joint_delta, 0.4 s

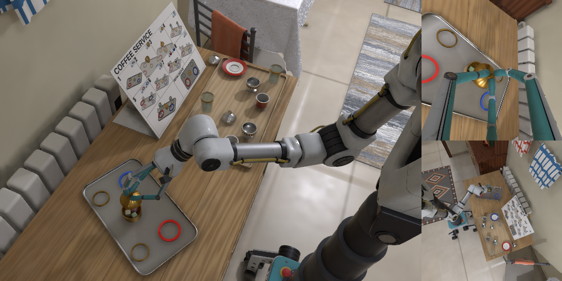R joints 12 1 -34 94 11 -59 55, 616 78 118, 54 44 -71, 82 -45 35, 10, tips 0 -11 199, 9 5 199, -10 6 199. Torso joints 513. Base. Camera 263 473 1049, 18 -57 -80, -93 -37 5

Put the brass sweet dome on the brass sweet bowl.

R505492491458505537484490t500506498i494496498m508494497 B500500500
